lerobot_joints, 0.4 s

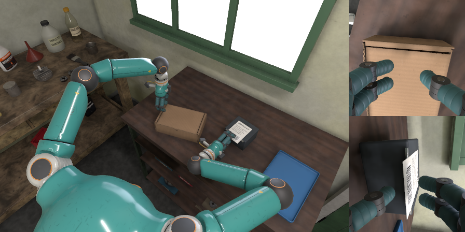R joints 90 62 -87 126 -3 -103 112, 587 -230 898, 92 -33 -22, 20 -9 98, 27, tips 0 -23 145, 12 21 146, -12 21 147. L joints 138 45 -114 68 -53 77 47, 607 117 954, -2 0 -100, 99 12 -2, 30, tips 0 24 146, 12 -23 147, -12 -23 147. Torso joints 398. Base. Camera -35 -290 1735, 58 32 -75, 44 -90 -4
{"right_j1.pos": 90.4, "right_j2.pos": 62.0, "right_j3.pos": -87.1, "right_j4.pos": 125.8, "right_j5.pos": -3.1, "right_j6.pos": -102.7, "right_j7.pos": 111.8, "right_grip.pos": 21, "right_thumb_x.pos": 0.0, "right_thumb_y.pos": -22.6, "right_thumb_z.pos": 145.2, "right_index_x.pos": 11.5, "right_index_y.pos": 21.4, "right_index_z.pos": 146.4, "right_middle_x.pos": -11.5, "right_middle_y.pos": 21.4, "right_middle_z.pos": 146.5, "left_j1.pos": 137.6, "left_j2.pos": 44.7, "left_j3.pos": -114.1, "left_j4.pos": 67.7, "left_j5.pos": -53.2, "left_j6.pos": 77.4, "left_j7.pos": 47.0, "left_grip.pos": 24, "left_thumb_x.pos": 0.0, "left_thumb_y.pos": 24.0, "left_thumb_z.pos": 145.6, "left_index_x.pos": 11.5, "left_index_y.pos": -23.2, "left_index_z.pos": 146.9, "left_middle_x.pos": -11.5, "left_middle_y.pos": -23.3, "left_middle_z.pos": 146.8, "t1.pos": 397.8, "forward.pos": 0.0, "left.pos": 0.0, "turn_left.pos": 0.0}

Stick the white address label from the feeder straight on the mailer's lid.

{"right_j1.pos": 90.1, "right_j2.pos": 62.3, "right_j3.pos": -87.1, "right_j4.pos": 124.0, "right_j5.pos": -3.8, "right_j6.pos": -100.7, "right_j7.pos": 111.6, "right_grip.pos": 20, "right_thumb_x.pos": 0.0, "right_thumb_y.pos": -21.6, "right_thumb_z.pos": 145.2, "right_index_x.pos": 11.5, "right_index_y.pos": 20.9, "right_index_z.pos": 146.5, "right_middle_x.pos": -11.5, "right_middle_y.pos": 20.9, "right_middle_z.pos": 146.7, "left_j1.pos": 137.6, "left_j2.pos": 44.7, "left_j3.pos": -114.1, "left_j4.pos": 67.6, "left_j5.pos": -53.2, "left_j6.pos": 77.3, "left_j7.pos": 47.0, "left_grip.pos": 24, "left_thumb_x.pos": 0.0, "left_thumb_y.pos": 24.5, "left_thumb_z.pos": 145.4, "left_index_x.pos": 11.5, "left_index_y.pos": -23.1, "left_index_z.pos": 147.0, "left_middle_x.pos": -11.5, "left_middle_y.pos": -23.2, "left_middle_z.pos": 146.9, "t1.pos": 397.7, "forward.pos": 0.1, "left.pos": 0.1, "turn_left.pos": 0.0}
